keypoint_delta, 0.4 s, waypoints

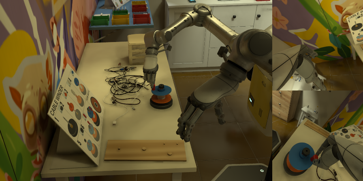R 59 727 1306, 0 100 -2, -24 -2 -97, 6, tips 16 35 134, 17 66 136, 7 49 68, -11 47 60. L 155 470 616, -1 100 0, 90 0 43, 104, tips 9 10 133, 25 -112 135, 6 -113 135, -11 -113 131. Base. Camera 838, -2 50 86, 100 3 0

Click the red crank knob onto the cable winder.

R500501498501500508499501499t500497499i500503499m500500500r500500500 L500500500500500500500500500 B500500500
